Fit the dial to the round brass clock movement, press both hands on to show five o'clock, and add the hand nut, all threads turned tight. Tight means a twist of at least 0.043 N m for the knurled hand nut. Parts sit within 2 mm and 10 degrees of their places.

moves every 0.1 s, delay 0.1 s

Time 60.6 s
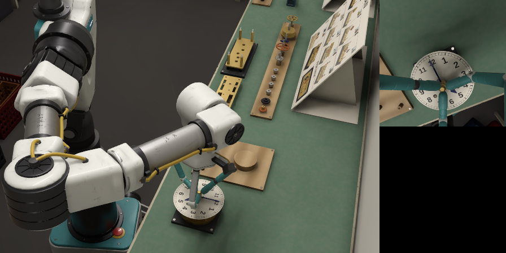C543 R506734441500600500408500462010t500490666i510507667m490507666e441651382

R499499501500434500500
R499499501500434500500e498506499
R499499502500434500500
R499499501500434500500
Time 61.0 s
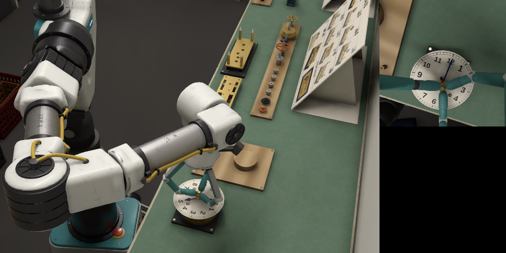C543 R506734441500600500473500404010t500490666i510507667m490506666e441652382

R499499501500434499500
R499499501500434499500
R499499501500435500500e497507498
R500499501500435500500
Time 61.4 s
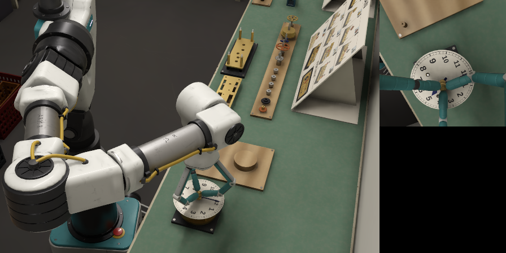C543 R506734441500600500550500414010t500490666i510507667m490506666e441652381

R500499501500434500500
R499499501500434500500
R499499501500438500500
R499499501500457500500t500500501
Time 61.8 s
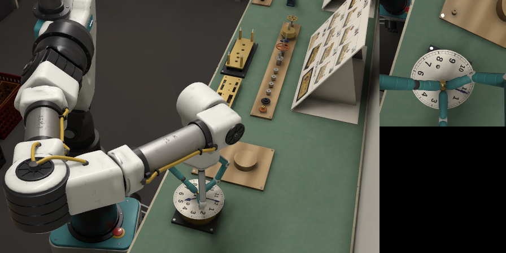C543 R506734441500600500594500466010t500490666i510507667m490506666e441653381

R500499501500478500500
hold
hold
hold
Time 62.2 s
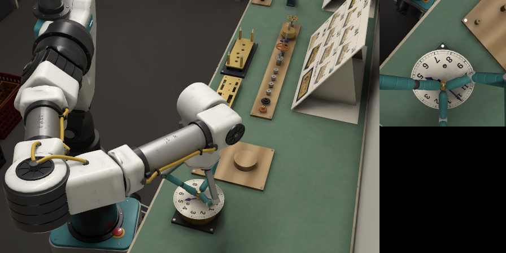C543 R506734441500600500600500494010t500489666i510507667m490506666e441652381

Rt500499501i499499501m501499501
Ri497497501m503497501
hold
Ri501500500m504497500
Rt500502498i498499498m502499498
Rt500505497i495497496m504498496
R498499502499503500500t500506497i492496496m506497496
R498499502499521500500t500503499i495497498m503498498e496506497
R499499501500542500500t500501500
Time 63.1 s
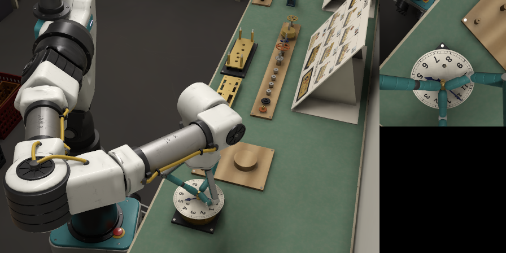C543 R506734441500600500600500493006t500491665i509505666m492505666e441652381

R499500501500557499500m504498498
R499500501500562499500
R499500502500563500500
R499500502500563500500e498504499
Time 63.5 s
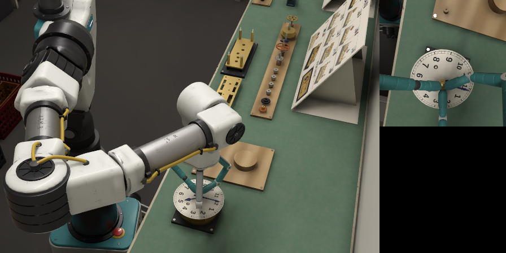C543 R506734441500600500579500439006t500491666i509505667m492505667e441652381

R499500502500563500500
R499500502500564500500
R500499501500564500500
R500500501500564500500
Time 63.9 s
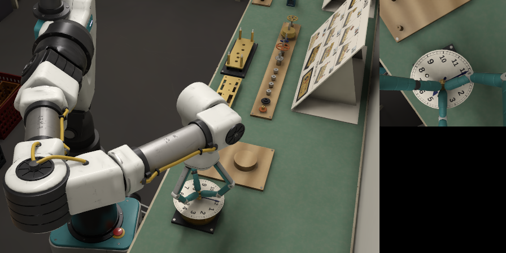C543 R506734441500600500514500401006t500491666i509505667m492505667e441652381

R500500501499563500500e498502499
R500500502499563500500
R500500501499563500500
R500499501500564499500
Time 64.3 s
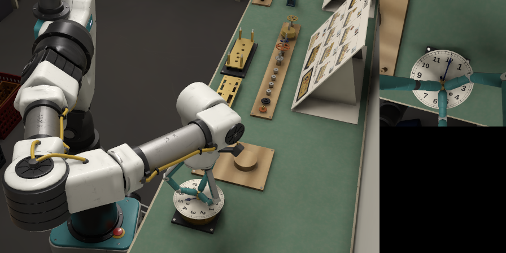C543 R506734441500600500441500419006t500491666i509505667m492505667e441651382

R501499501500564499500e497505499
R501500501500564500500t500500501i495499498m505498497
R501500501500564500500
R501500501500564500500
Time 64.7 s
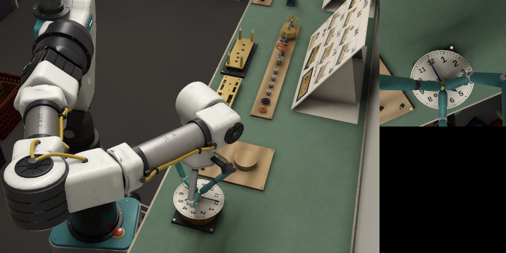C543 R506734441500600500400500493006t500491666i508505667m492505667e441651382

R500500500500564500500
R500500500500563500500e496504498
R500500500500563500500m506498497
R500500500500563500500
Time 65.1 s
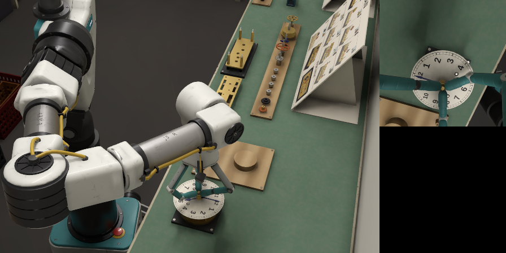C543 R506734442500600500418500558007t500491666i508506667m492505667e441650382

R500500500500564500500
R500500500500560500500e499503500
R500500500500542500500
R499500500500522500500m506497496
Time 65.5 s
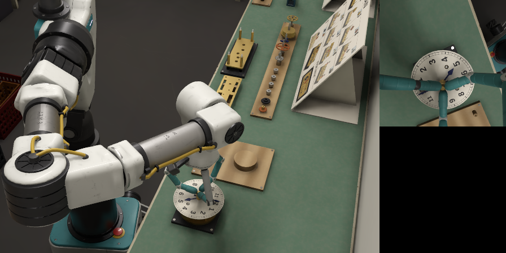C543 R506734442500600500481500598007t500491666i508506667m492505667e441650382

hold
hold
hold
R499499501500500500500
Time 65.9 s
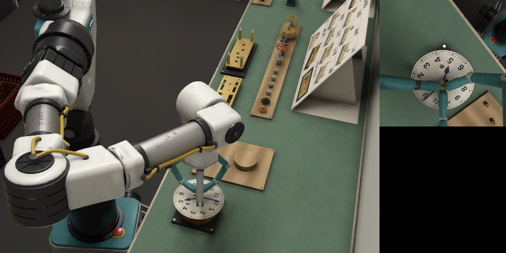C543 R506734442500600500500500600007t500491666i508506667m492505667e441650382

hold
hold
hold
R499499501
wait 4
R499499500500498500500i498499499m503499498
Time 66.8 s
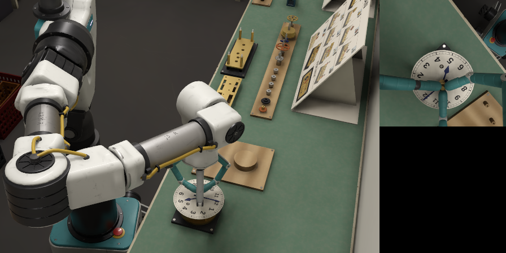C543 R506734442500600500500500600007t500491666i508506667m492505667e441650382

R499500500500493500500i500500501m500500501
R499500500500476500500t500499500i501500500m499501500
R499500500500457500500t500498500i502501500m498501500
R500500500500443500500
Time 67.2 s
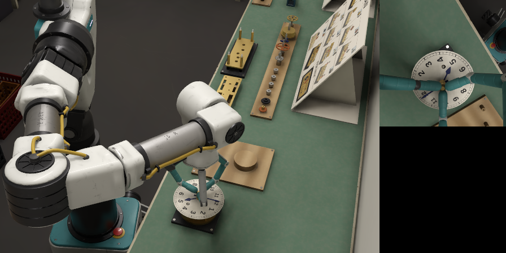C543 R506734441500600500484500599008t500490666i509506667m491506667e441650382

R500499501500438500500t500498500e496507497
R499499501500437500500t500499500
R499499501500437500500
R499499501500437500500
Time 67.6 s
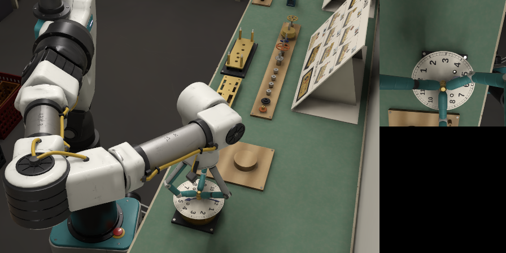C543 R506734441500600500421500561012t500488666i510507667m489506667e441651382

R499499502500437500500
R499499502500437500500e498508498
R499499501500436500500
R499499501500436500500
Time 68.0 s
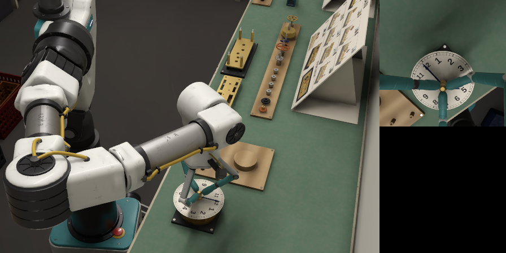C543 R506734441499600500402499479012t500488666i510507667m489506667e442651382

R499499501500437499500i501500500
R499498502500437499500
R499499501500437500500
R500499501500437500500
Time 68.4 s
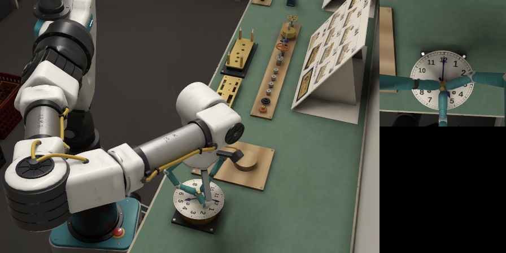C543 R506734441500600500437500423012t500488666i511507667m489506667e441652382

R500499501500437500500e496505498
R499499501500437500500t500499501
R499499501500436500500e497508498
R499498501500436500500
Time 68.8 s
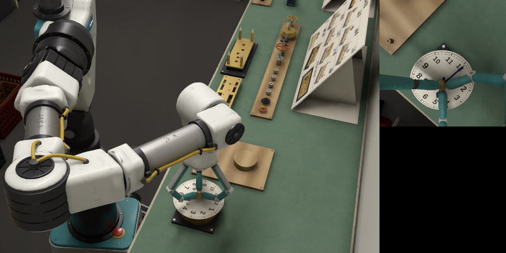C543 R506734441500600500518500402013t500487667i511507667m489506667e441652381

R499499501500437500500
R499499501500437500500
R499499502500437500500
R500498502500436500500e499506499
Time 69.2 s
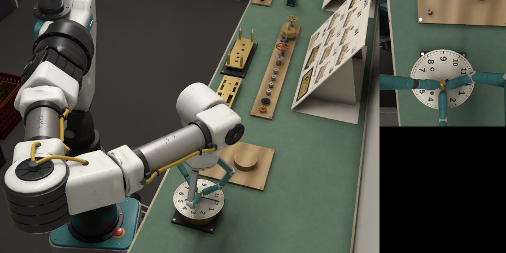C543 R506734441500600500576500435013t500487667i511507667m489506667e441652381

R500498501500440500500m499500500
R499499501499458500500
hold
R499499502500493500500
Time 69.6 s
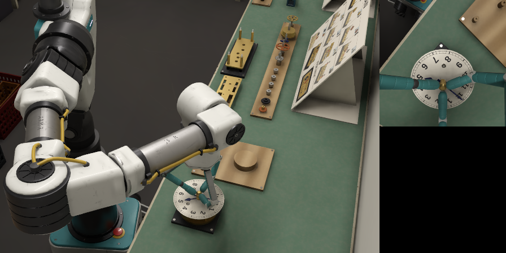C543 R506734441500600500600500492013t500487667i511507667m489506667e441653381

hold
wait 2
Rt500502500i498498500m502499500
Rt500505500i496497500m504498500
hold
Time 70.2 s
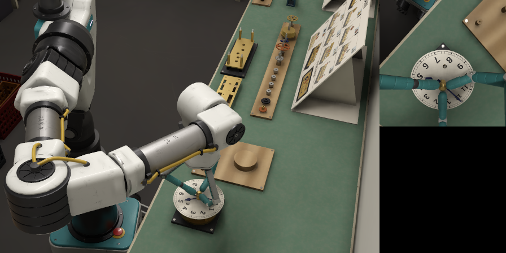C543 R506734441500600500600500495011t500488667i510506667m489506667e441653381

Rt500499500i501500500m504498500
Rt500502499i498499499m502499499
Rt500504497i495497497m504497497
R499499501500504500500
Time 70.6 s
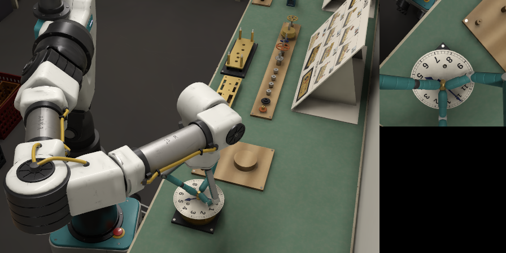C543 R506734441500600500600500495008t500489668i510506667m492505667e441653381

R499499501499522500500
R499499501499542500500
R499499501500556500500m504498498
R499499501500562499500
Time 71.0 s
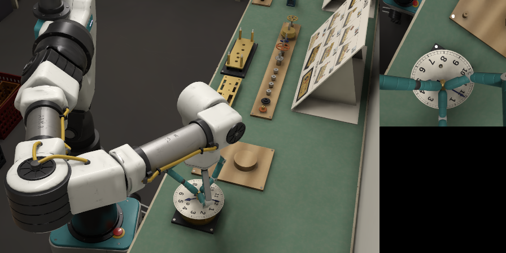C543 R506734441500600500590500456006t500491666i509505667m492505667e442652382

R499499501500563499500t500502500e495505498
R499499501500564500500
R499499501500564500500
R499499501500564500500m504498497
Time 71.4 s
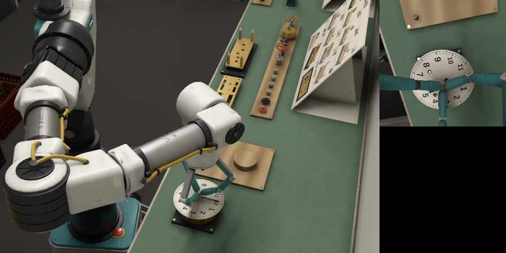C543 R506734441500600500533500406006t500491667i509505667m492505667e441652381

R500500501500564500500i495498497e496504498
R500500501500564500500
R500499501500564500500
R500499501499563500500
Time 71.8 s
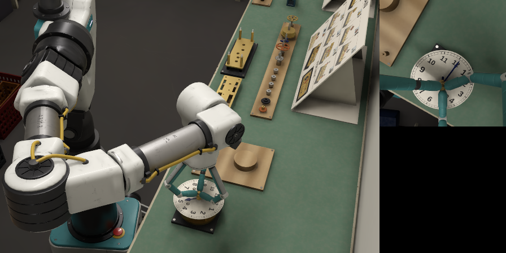C543 R506734441500600500467500406006t500491667i509505667m491505667e441652381

R500499501500563500500e497504499
R500499501500564500500
R500499501500564500500
R500499501499564500500i495497497m506497496
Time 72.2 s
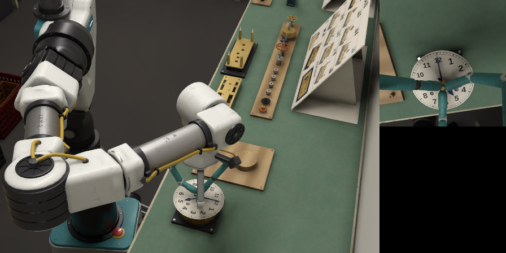C543 R506734441500600500410500456006t500491666i508505667m491505667e441651382

R500499501499563500500e497502498
R500499501500564500500t500502499i494496496m507497496
R500499500500564500500t500503499i493496496m508496496
R500499500500564500500m508496495
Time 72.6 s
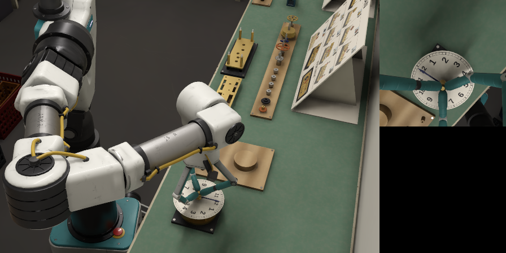C543 R506734441500600500409500541006t500492666i508506667m491506667e441651382

R499499500500563500500i492495495e498503500
R499499501500563500500
R499499501500564500500
R500499500500561500500m509496495
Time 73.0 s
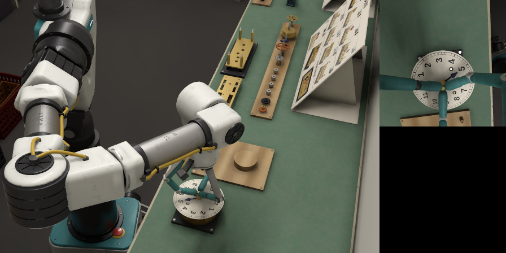C543 R506734441500600500454500589006t500492666i508506667m491506667e441650382

R500499500500542500500
R499499500500521500500i492496495e496505498
R499499500500507500500
hold
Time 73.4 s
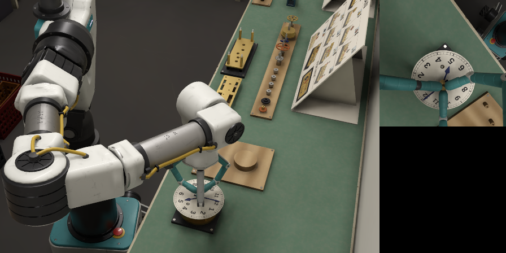C543 R506734441500600500500500600006t500492666i509506667m492506667e441650382

hold
R499499501500498500500t500501500i494497497m506496496
R499499501500493500500i498499499m502499499
R499499501500475500500t500499500i501500500m499500500
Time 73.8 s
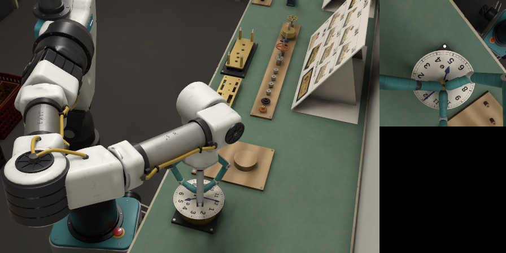C543 R506734441500600500500500600006t500492666i509506667m492506667e441650382

R499499500500456500500t500499500i501501500m499501500
R499500501500443500500t500498500i502501500m498502500e497507498
R499500501500438500500t500498500i502501500
R499499501500437500500t500498500
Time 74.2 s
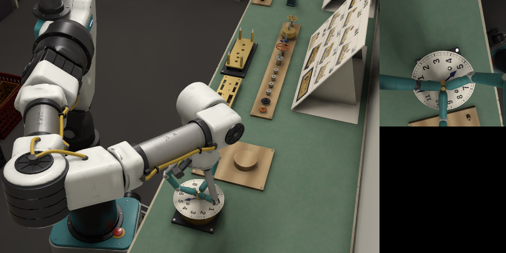C543 R506734441500600500442500581011t500490666i510507667m490507667e441650382

R499498501500437500500
R499498502500437500500e499506499
R499499502500437500500
R500499501500437500500t500499500m500499500
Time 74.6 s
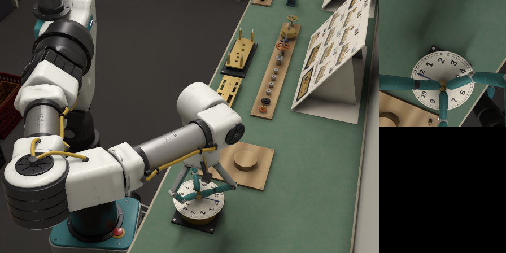C543 R506734441500600500402499518012t500489666i511507667m489508667e441651382

R500499501500437499500i500499500
R499499501500437499500
R499499502500436499500t500499500e496508498
R499499501500436500500
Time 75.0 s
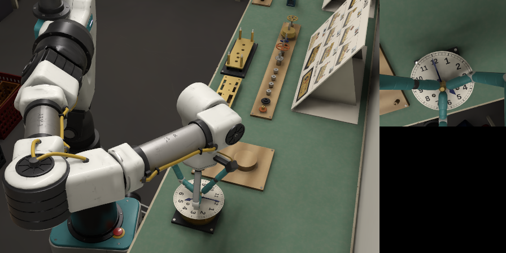C543 R506734441500600500412500452012t500488667i511507667m489507667e441651382

R499499501500437500500t500499501
R499498501500437500500
R499498502500437500500m499500500
R499499502500437500500e497505498
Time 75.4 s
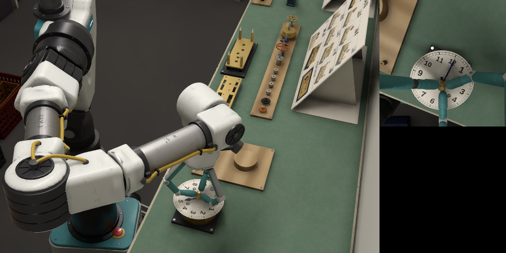C543 R506734441500600500480500402013t500487667i511506667m489507667e441652382

R500499501500437500500
R499499501500437500500
R499498501500436500500
R499499501500436500500e497507498
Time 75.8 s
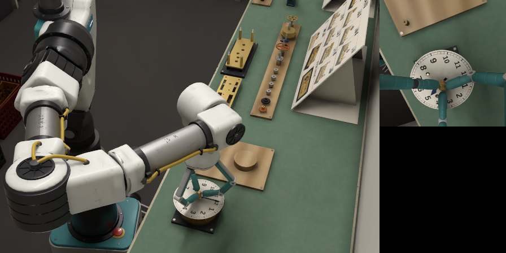C543 R506734441500600500554500416014t500487667i511506667m488507667e441652382

R500499501500437499500
R499499501500437500500
R499499501500440500500
R499499502499458500500
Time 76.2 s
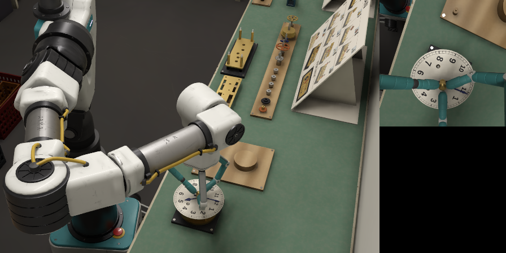C543 R506734441500600500595500468014t500487668i511506667m488507667e441653381

hold
R499498501500493500500
R499498501
hold
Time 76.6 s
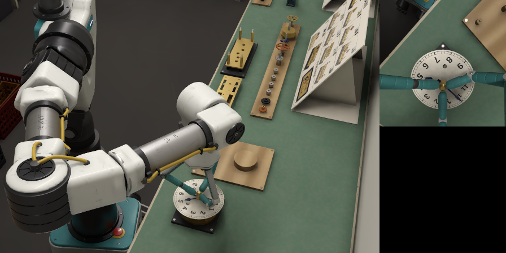C543 R506734441500600500600500495014t500487668i511506667m488507667e441652381

hold
Rt500503500i498499500m502499500
Rt500505500i496498500m504498500
Rt500505500
Rt500499500i501500500m504498500
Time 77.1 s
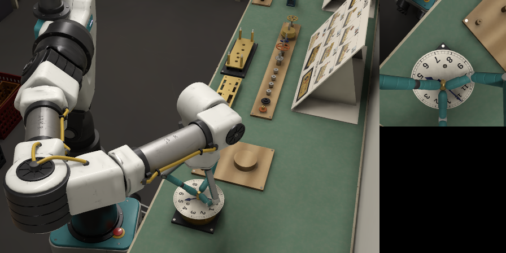C543 R506734441500600500600500495009t500490668i510506667m491505667e441652381

Rt500501499i499499499m501499499
Rt500504497i495497497m504497497
R499500502500504500500t500506497
R499499501500522500500
R499499501500543500500t500503499m504498498e497505499
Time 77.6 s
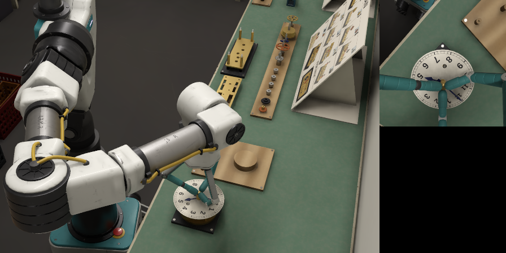C543 R506734441500600500600500492006t500492666i509506667m492505667e441652381

R499499501500558500500
R499500501499563500500
R499500501499565500500t500502499
R500499501499565500500e497502498
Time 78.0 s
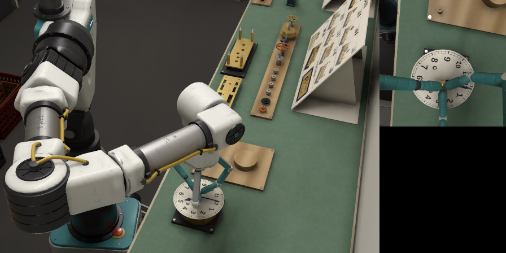C543 R506734441500600500573500431006t500492666i509505667m492505667e441652381

R500499501500565499500
R500500501500565499500
R500500501500565499500
R500500501500565500500e496503498
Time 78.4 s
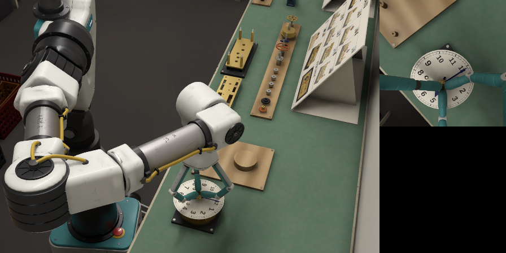C543 R506734441500600500492500400006t500491666i509505667m492505667e441652381

R500499501500565500500
R500499501500565500500
R500499501500565500500
R500500501500565500500e498504499
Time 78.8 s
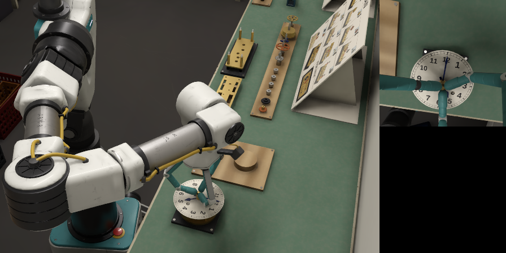C543 R506734441500600500430500428006t500492666i509505667m492505667e441651382

R500500501500565500500
R500500501500565500500
R500499500500565500500t500501500i495499497m505497497
R500499500500565500500
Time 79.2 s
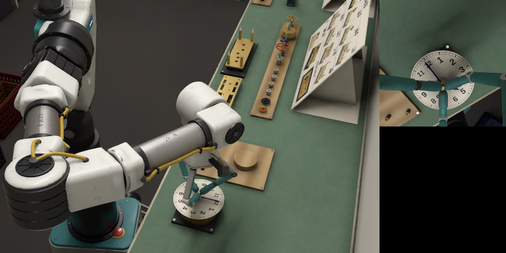C543 R506734441500600500400500509006t500492666i509505667m492506667e441651382

R500500500500565500500e497502499
R500500501500565500500t500501501
R500499501500561500500m506496497
R500499500500555500500i494499497e498505499
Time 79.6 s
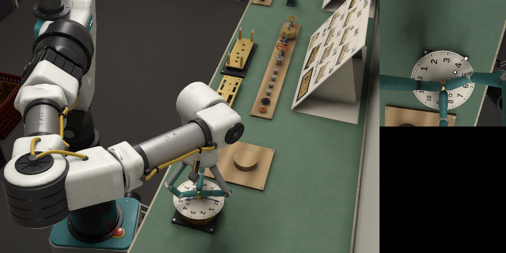C543 R506734441500600500436500577006t500493667i509505667m492506667e441650382

R499499500500548500500m506495496
R499500500500542500500t500501499i492498496
R499500501500535500500t500502499m507493495
R499500501500528500500t500504497i493496496m506493496
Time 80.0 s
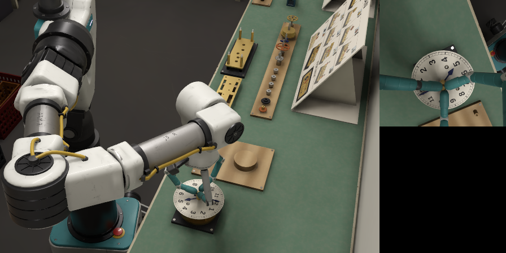C543 R506734441500600500484500599006t500492666i509505667m493508667e441650382

R499500500500518500500t500505497i492496496m507493495
Rt500506496i491496495m507492495
Ri490496495m508492495
Rt500507496i489496494m508491494
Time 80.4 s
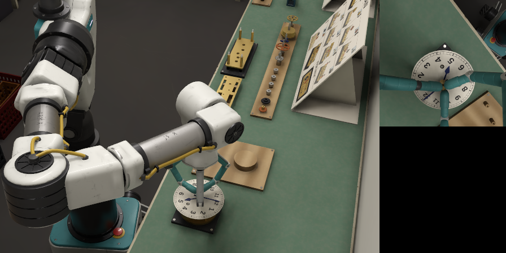C543 R506734441500600500500500600006t500493666i510504667m493508667e441650382

hold
R499500500500501500500
R499500500500509500500
R499500500500517500500
R499500501500522500500
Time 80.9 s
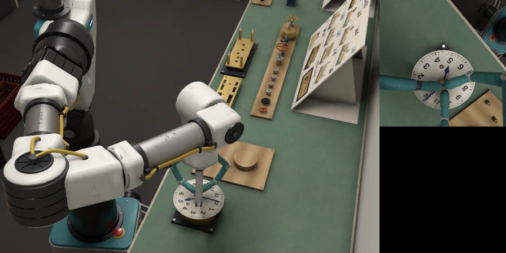C543 R506734441500600500506500600006t500493666i510504667m493508667e441650382

R499499501500521500500
R499499501500515500500
hold
Ri488497494m508490494
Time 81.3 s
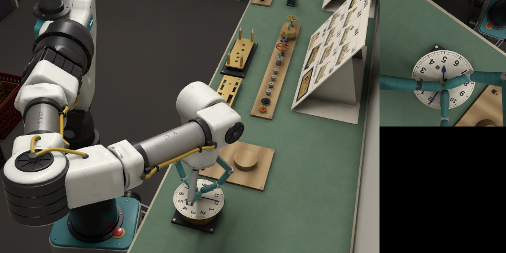C543 R506734441500600500529500596006t500493666i510504667m493508667e441649382

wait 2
R499498501t500503498i494499497m504495497
R499496501t500500499i499500500m501500500
R499492501t500499500i501500500m499500500
R500486501t500498500i502501500m498501500
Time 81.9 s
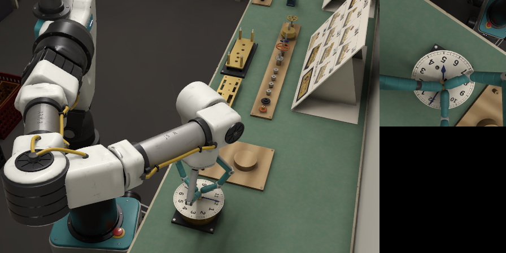C543 R506733441500600500529500596006t500493665i510504667m493508668e441649382

R501479500499496498500t500497500i503501499
R504473499498491495500t500491501i507505500m493503500
R509470497494481490500t500486501i510507500m488504500e490504498
R514469495491473486500t500482502i513509502m484506500e488507497
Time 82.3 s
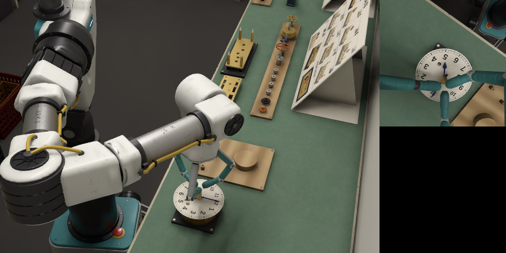C543 R507726441504600498523501597017t500486666i515507667m489510667e439648382

R518470494487468484500t500482514i515510517m483507514
R520472493485467484500t500482528i516510531m484508528
R522474492482467483500t500488528i510506526m489506527
R524478491481468483500t500494516i508505515m491505517
